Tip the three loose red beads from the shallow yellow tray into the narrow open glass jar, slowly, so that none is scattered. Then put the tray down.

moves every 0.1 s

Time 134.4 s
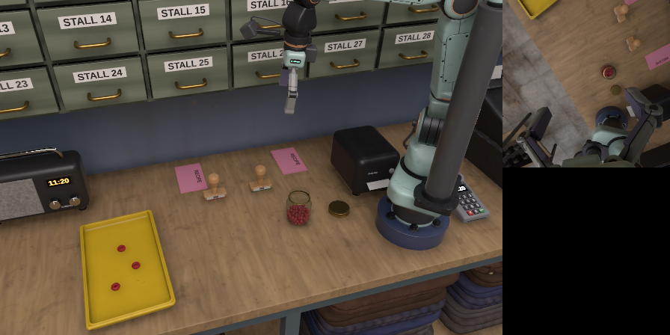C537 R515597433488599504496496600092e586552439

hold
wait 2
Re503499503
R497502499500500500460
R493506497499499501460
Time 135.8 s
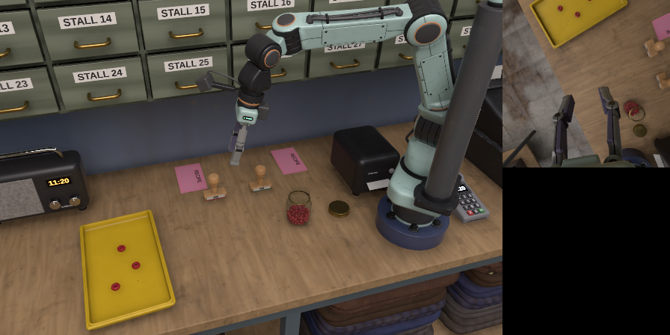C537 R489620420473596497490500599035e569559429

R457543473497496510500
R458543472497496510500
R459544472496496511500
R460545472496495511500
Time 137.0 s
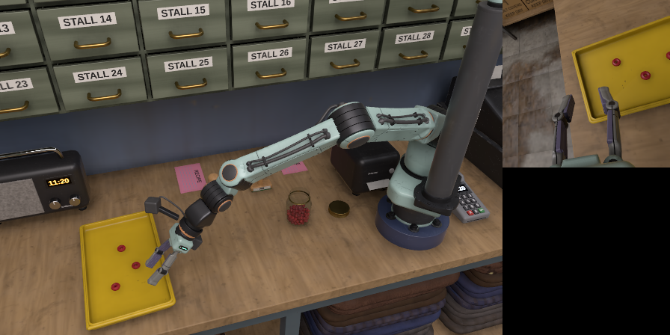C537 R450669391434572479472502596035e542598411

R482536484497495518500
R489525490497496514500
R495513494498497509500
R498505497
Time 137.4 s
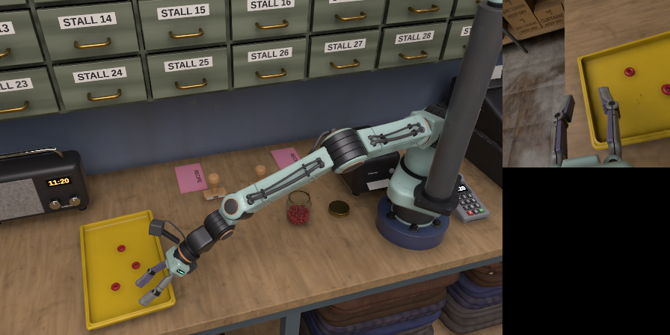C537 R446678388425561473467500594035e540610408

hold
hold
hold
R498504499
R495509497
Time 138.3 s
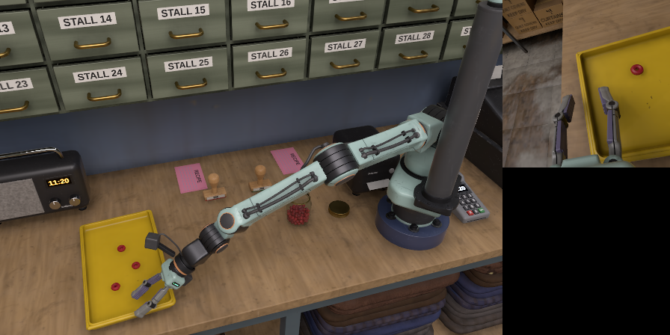C537 R443686386425560473466500594035e537618410

R494518498
R496514499
R497508499
hold
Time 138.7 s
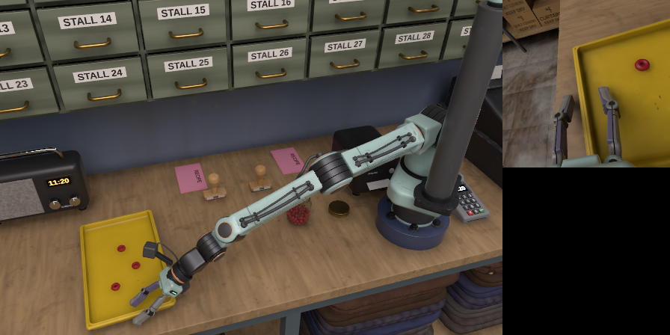C537 R441690386425560473467500594035e536625412

hold
R500500500501500500465
hold
hold
hold
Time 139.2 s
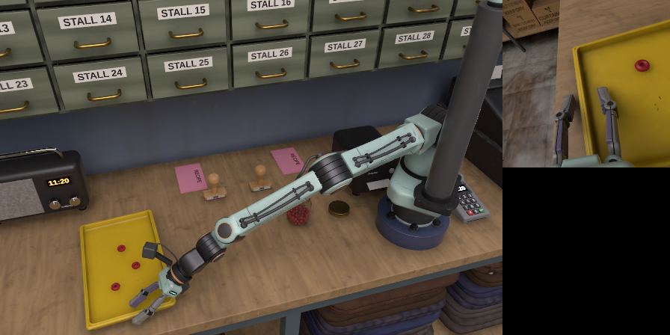C537 R441690386425561474467500594025e536625412

hold
hold
hold
R500496500
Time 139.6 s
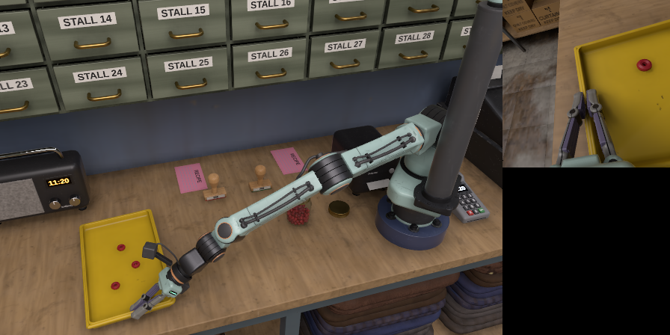C537 R441690386425561474467500594004e536625412

R500492500
R500483500
R500478500
R500479500
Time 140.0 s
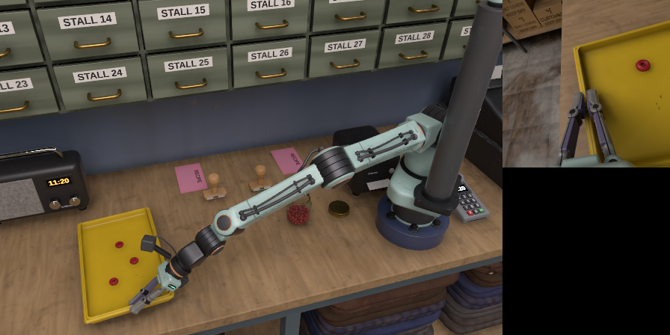C537 R441685386425561473467500594004e536621411

R500484499501500501500
R500490499
hold
hold
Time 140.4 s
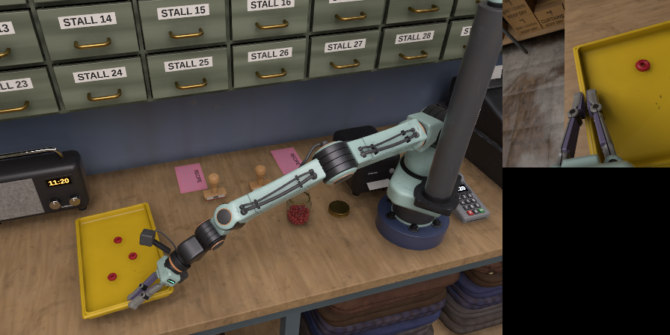C537 R442682386425561473467500594004e537618411

hold
R501493499500501499500
R503485496499502498500
R506471492497504495500
R508459489495505492500
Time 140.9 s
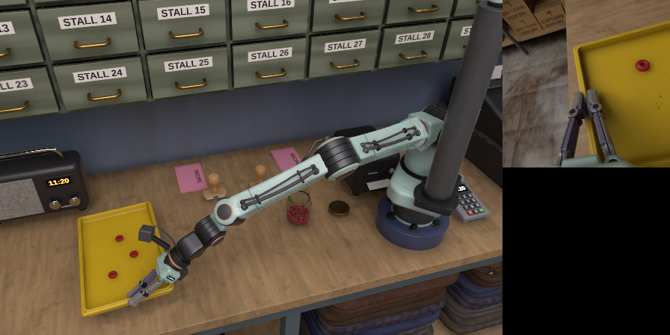C537 R442677384426562474469503595004e538614410

R510447488492505490500
R510440488491504489500
R511438490490502488500
R511437492490501488500
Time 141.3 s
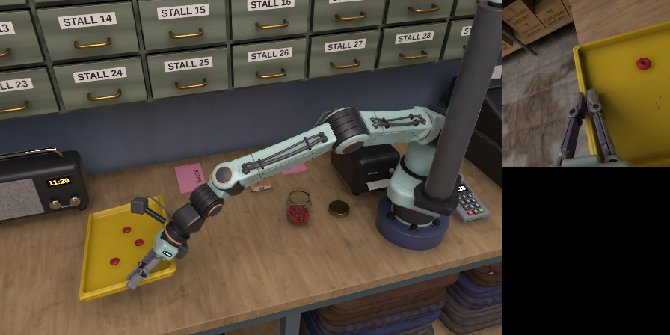C537 R446657380434569470476518595004e540600412

R513437496490500489500
R515437497490499490500
R519440501490499492500
R523444504489498494500
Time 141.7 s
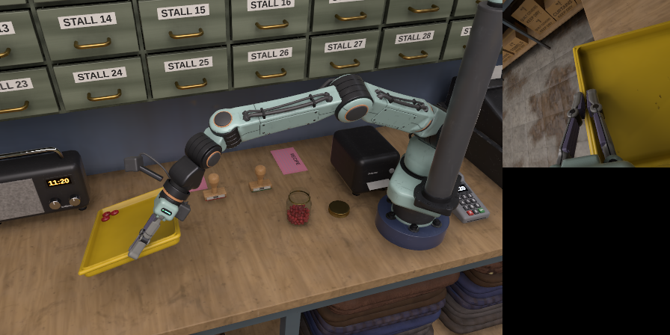C537 R451635379443572461480534592004e542588419

R527448506490497494500
R529450507492496492500
R531454506496494488500
R532459506500493485500
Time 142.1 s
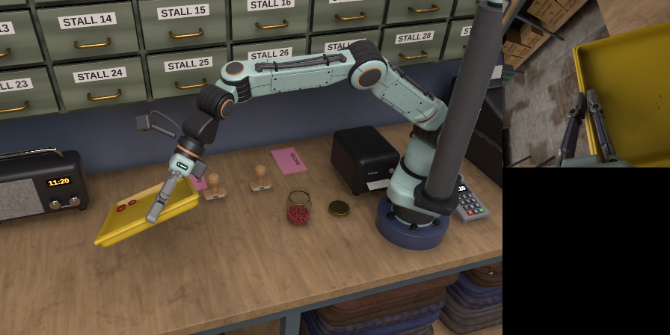C537 R461618381452572450480546586004e547576427

R534464507502492484500
R536467509503491483500
R538470512503491483500
R540472515504491483500
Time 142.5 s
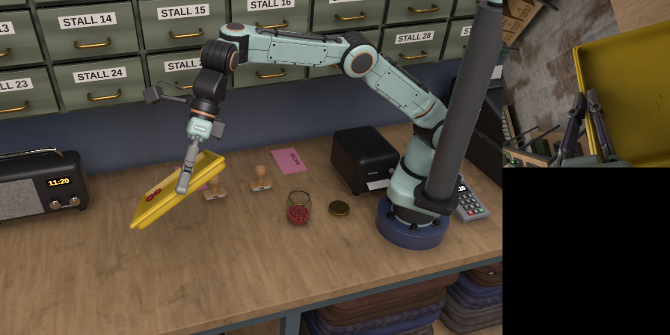C537 R474605383473581448482548586004e544576435

R543475517504491484500
R546478519503491484500
R549481520503491483500
R551486521504491482500
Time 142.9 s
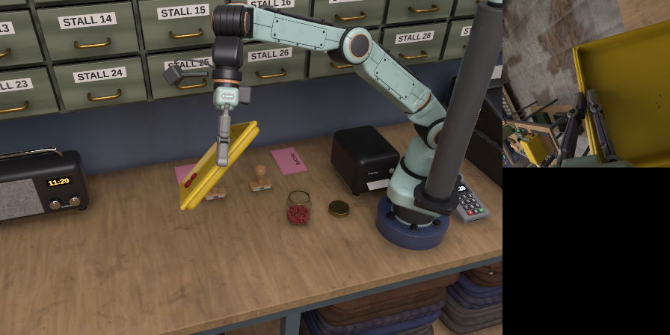C537 R490597390495586449483549585004e544574444

R554490522505491483500
R557496522506490484500
R561503519507490487500
R563510515509489489500
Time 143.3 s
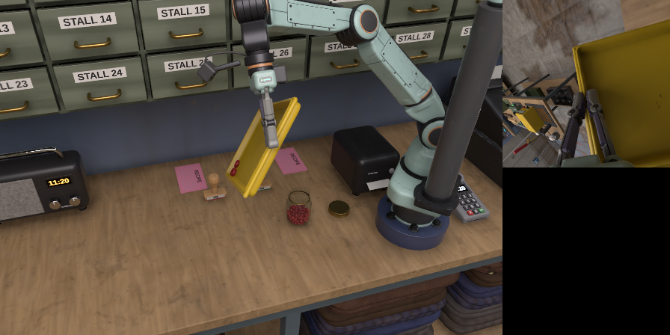C537 R510595397517588455483547586004e550569454

R563515513510489491500
R563519512511488492500
R562521512511488493500
R562524512511488493500
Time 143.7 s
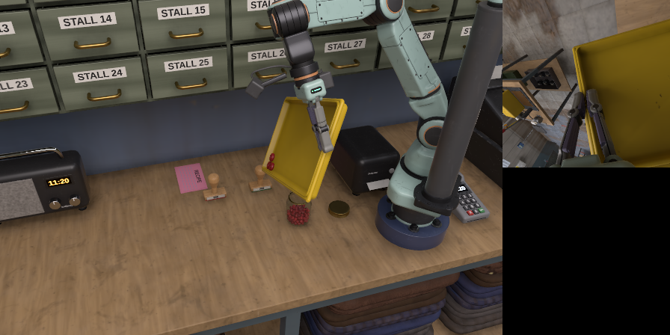C537 R532601401531590469475539589004e562560458

R561526512511487493500
R560528512512487493500
R558530512512485494500
R556532512512484494500
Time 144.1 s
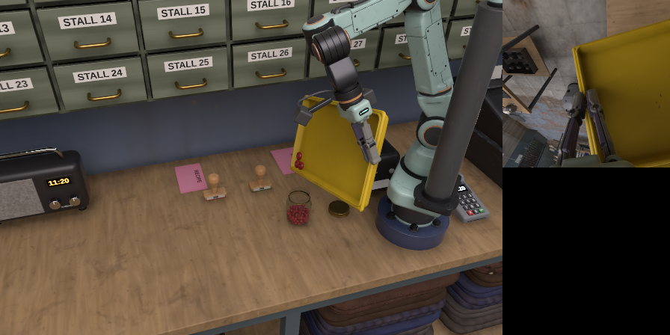C537 R553610405541590487464530588004e576554453

R551534512512483494500
R545535512513483495500
R537534510512483496500
R529531508511484497500
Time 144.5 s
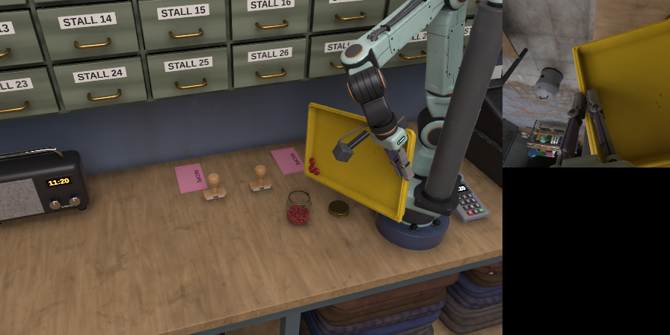C537 R570622409548587508447521582004e585551447

R519524506508487497500
R511517505506490498500
R505509503
hold
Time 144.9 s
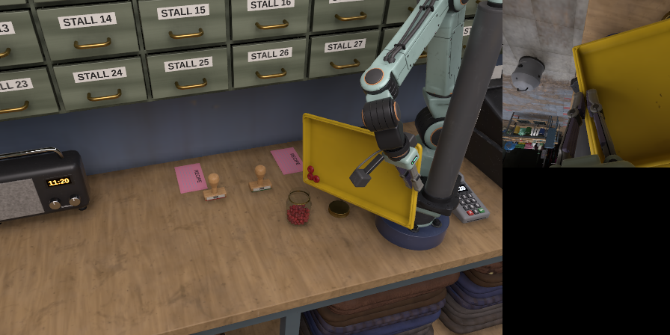C537 R575630411549584521437518576004e584552445

hold
R500499500501500501500
hold
R499499499
R498500498502500499500
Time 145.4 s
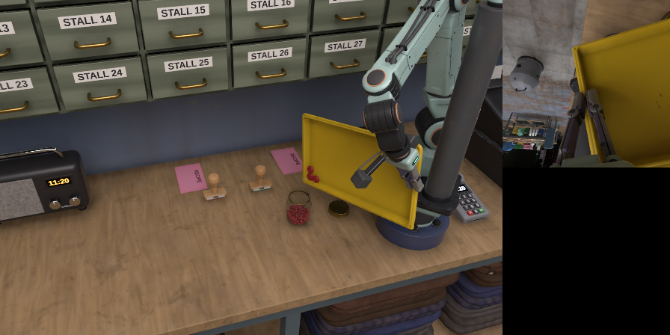C537 R575630411549584522437517576004e584552445

R496500497503500498500
R494501496506500495500
R491503494508499493500
R490505493509499491500
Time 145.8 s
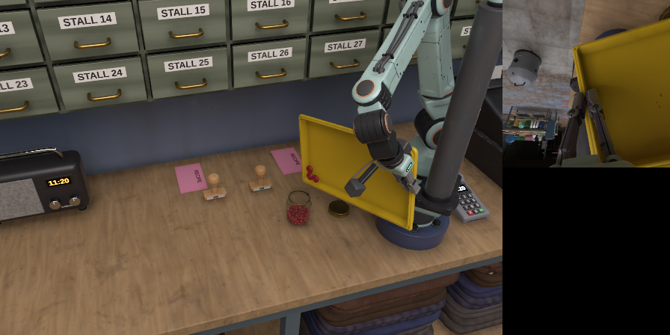C537 R573631409555579528438516576004e576554444

R490507493510499491500
R490506493509500492500
R491505493508500493500
R491504493507500494500
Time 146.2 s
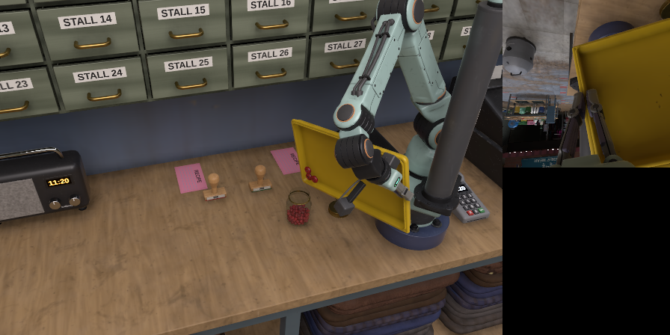C537 R570633407562570535439515578004e564560440

R492503494506500494500
R492503494506500494500
R493502494505500494500
R493502494505500495500
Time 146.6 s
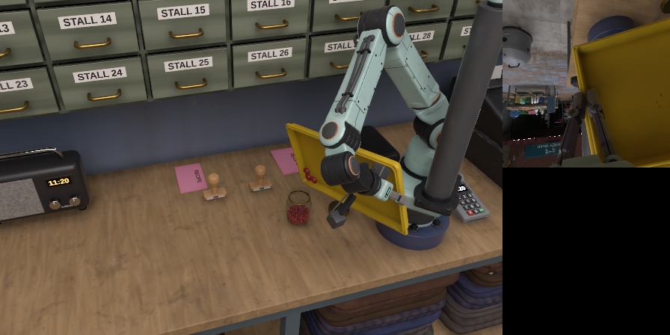C537 R567634404568562539440516578004e556565437

R493502494505500495500
R493502494506501495500
R493503494506501494500
R493503495506501494500
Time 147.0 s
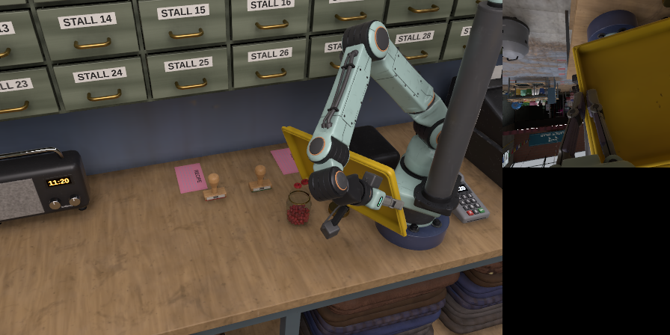C537 R564635402572555542442515580004e549571435

R492503495506500494500e487516491
R492503494506500495500
R493503494505500495500
R494504494505500495500
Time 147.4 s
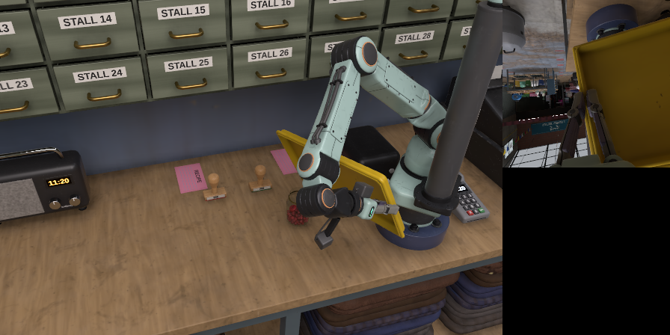C537 R562636400576547545443514581004e545577432

R494504495505500494500
R494504495505500495500
R495503496504500496500
hold
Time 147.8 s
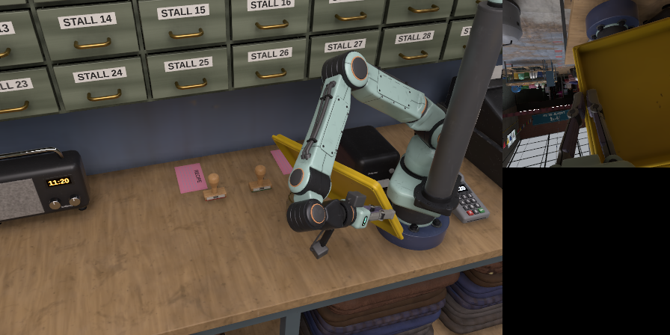C537 R560637399578540547443514581004e541583430

hold
hold
hold
hold
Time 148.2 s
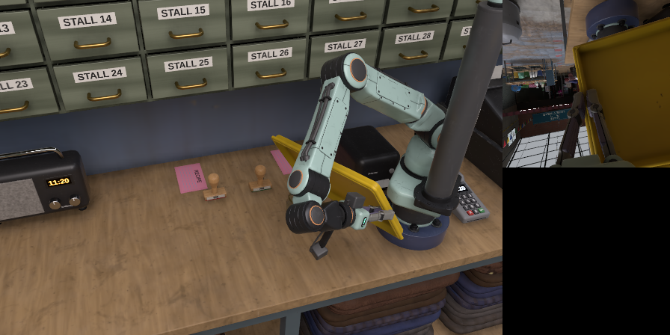C537 R559638399579539548444514581004e540583429

hold
hold
hold
hold
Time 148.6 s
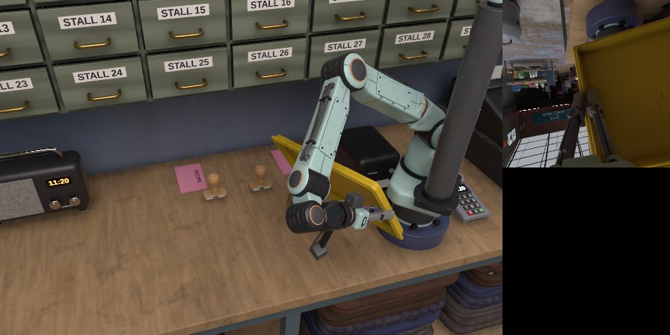C537 R559638399579540547444514581004e541583430

hold
hold
hold
hold
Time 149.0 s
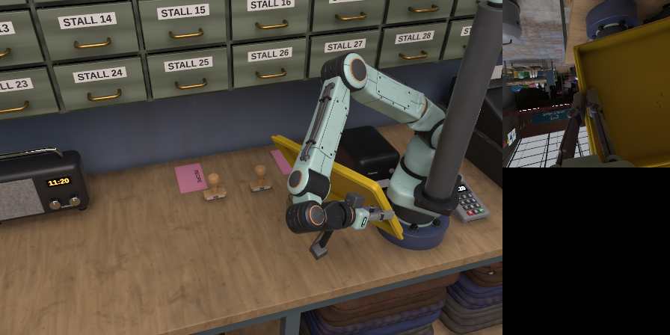C537 R559638399579540547444514581004e541583430

hold
hold
hold
hold
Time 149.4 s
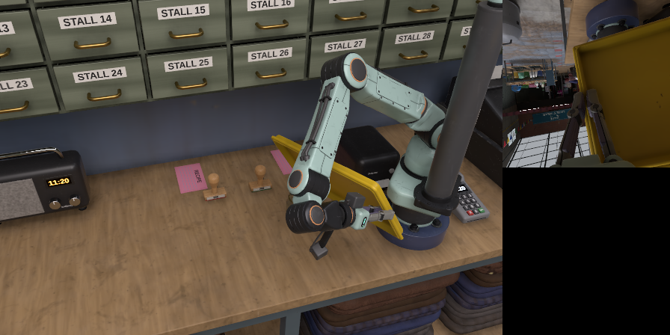C537 R559638399579540547444514581004e541583430

hold
hold
hold
R498498500500501502500
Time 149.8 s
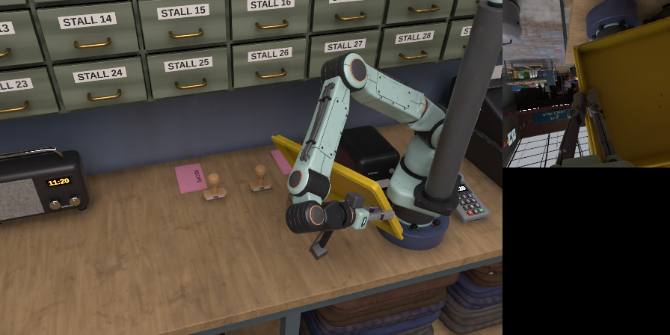C537 R559638399579540547444514581004e541583430

R497495499498502505500
R493490498495503509500
R489485496492505513500
R483485495490506516500
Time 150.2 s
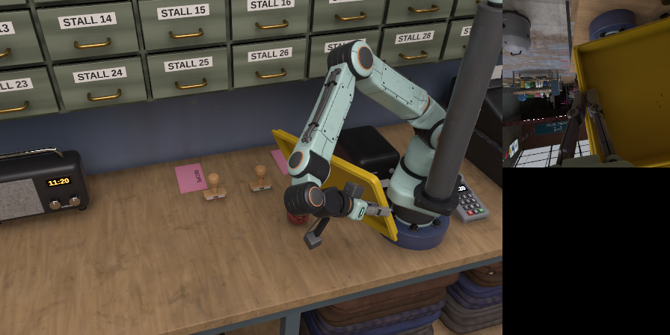C537 R557634398575552540446515583004e543579432

R478487493489508518500
R473492492489508518500
R470495492490508519500
R467499492490508519500
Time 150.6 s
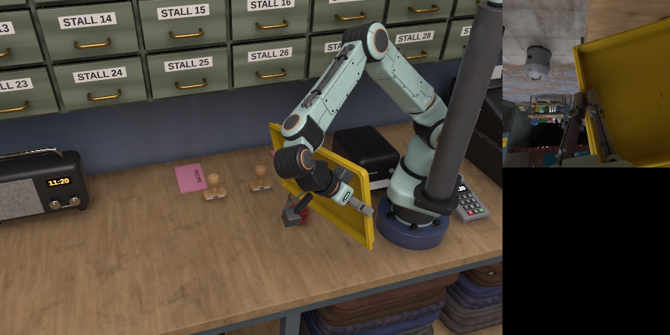C537 R547631395565572525451515586004e549571435

R464501491491508520500
R461503491491508520500
R459504490491508520500
R457507490492508520500
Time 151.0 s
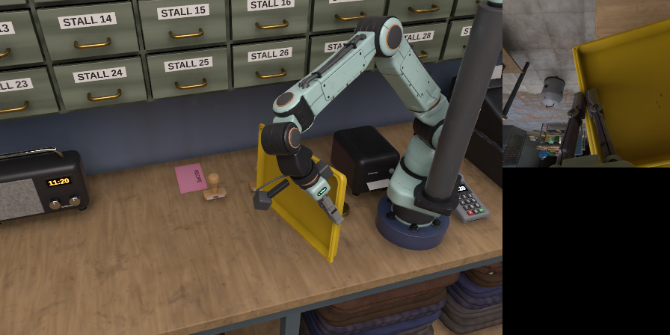C537 R533633392547588509456515588004e554568433

R455509490492508520500
R453512491493507521500
R452514491493507521500
R451517491494507522500
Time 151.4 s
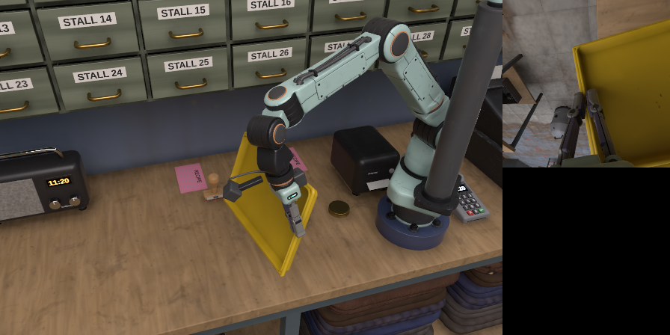C537 R517637389524597497460513591004e556567429

R450519492494507522500
R448521493494506522500
R448523494494505522500
R447526494495505522500
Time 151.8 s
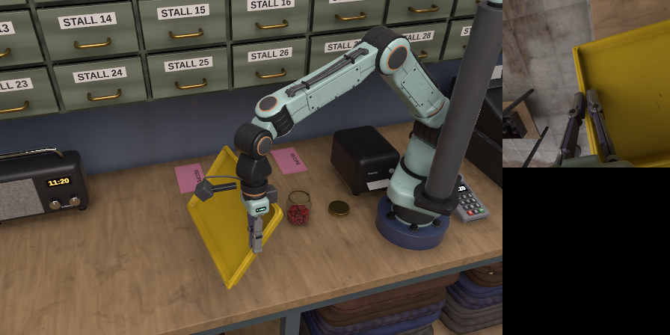C537 R498645386498599487463511592004e555570425

R447528495495505523500
R446530496495505523500
R446531498495504523500
R446533499496504523500e484529483
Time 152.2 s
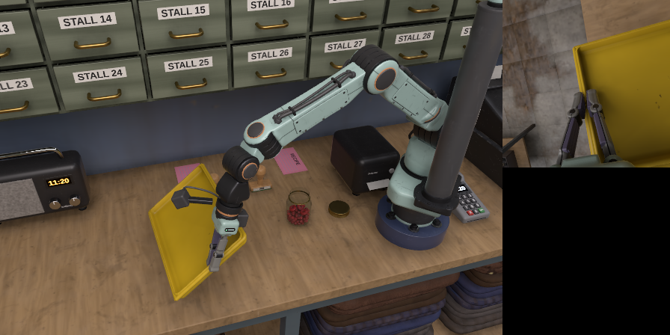C537 R479655385471594481466508594004e550577420

R446534500496503523500e484534482
R447535500496502523500e483539480
R447536501496502523500e482545483
R448539502496502523500e481552484
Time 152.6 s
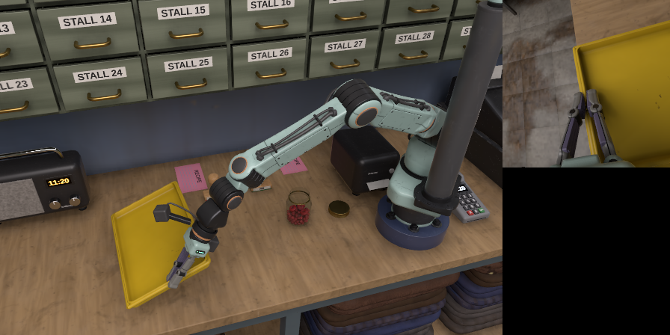C537 R462665385449583477466505594004e544590415

R449541501496502523500e481559488
R453542501497501522500e482565492
R459540501497501519500e485566497
R472536501498501513500e490555501
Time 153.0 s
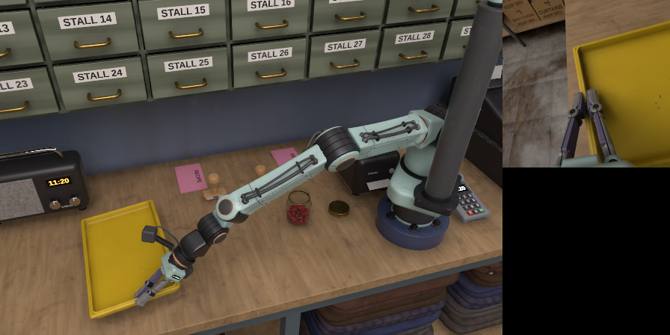C537 R444681386428564474466500594004e537611412

R485530501499501507500e494541503
R495524501
R499518501
R500511501501500501500
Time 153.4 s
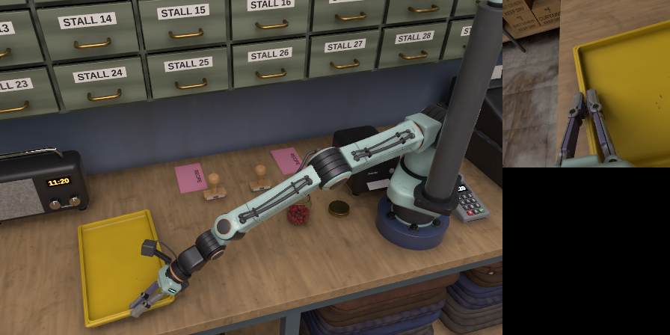C537 R441689386425561474467499594004e535623413

hold
hold
R500500500499500500500
hold
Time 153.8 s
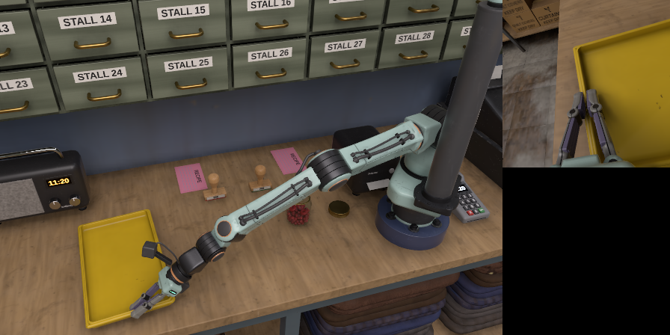C537 R441690386425561474467499594004e535624413

R500500500
R500500500499500500527
hold
hold
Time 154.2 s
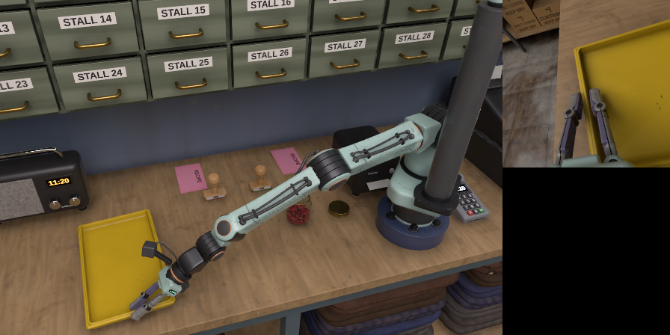C537 R441690386425561473467500594012e535624413

hold
hold
hold
R500500500500500500531
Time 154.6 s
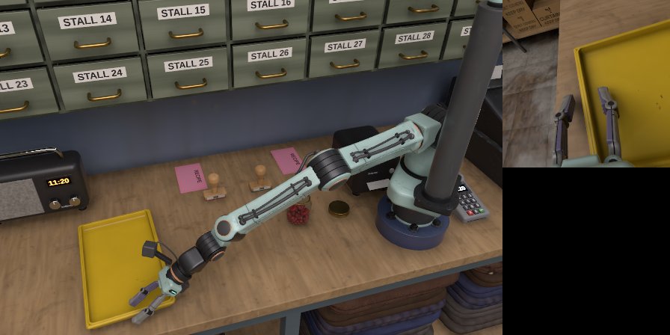C537 R441690386425560473467500594035e535624413

R502496500
R503491501
R506480502
R509470503
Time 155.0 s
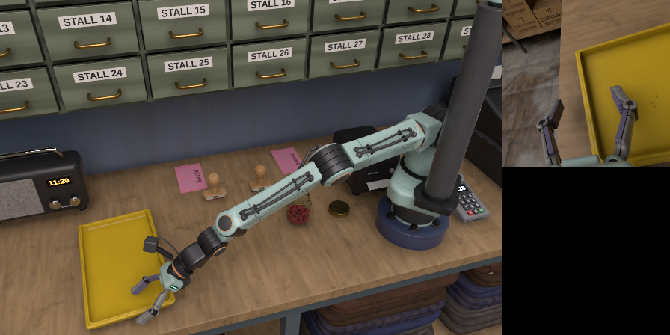C537 R443685386425560473467500594064e536620412

R512459504
R513454505
R512454504
R510459503
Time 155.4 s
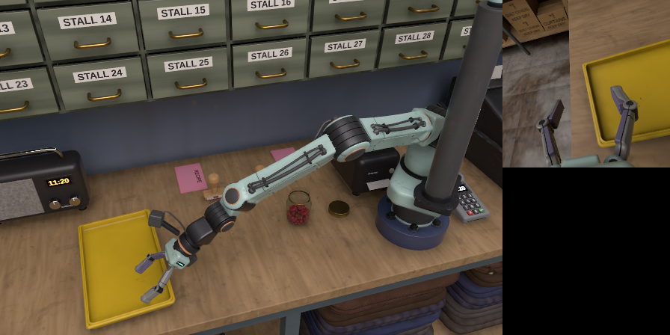C537 R447670388425560473467501594064e540604410

R507470502
R504480502
R502490501
hold
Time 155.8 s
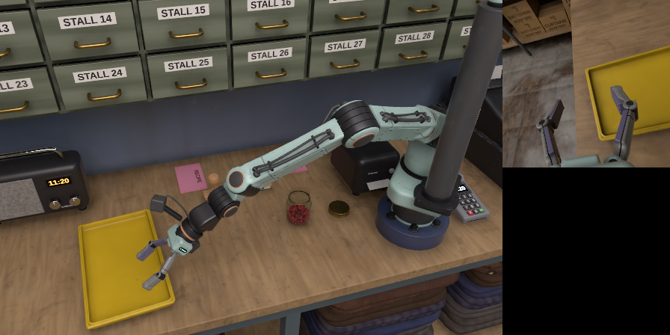C537 R449663388425560473467500594064e543597410

R500499500
hold
hold
hold
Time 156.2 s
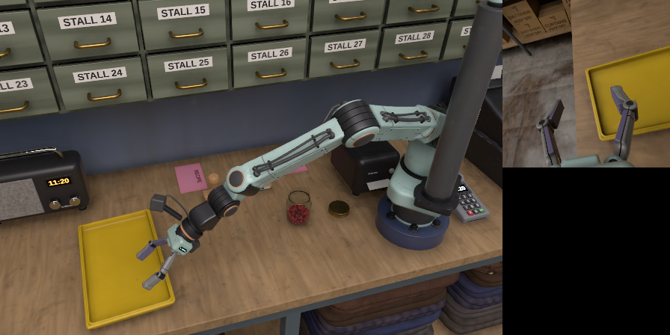C537 R449663388425560473467500594064e543597410

hold
hold
hold
hold
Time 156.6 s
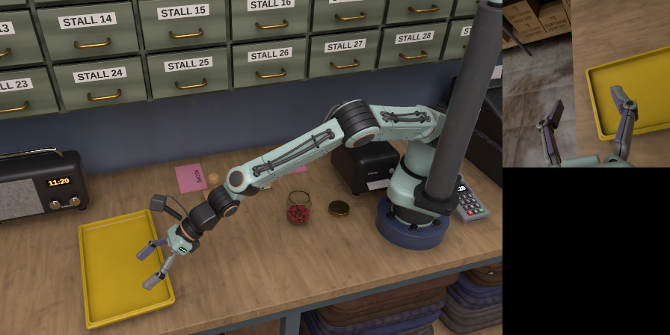C537 R449663388425560473467500594064e543597410

done
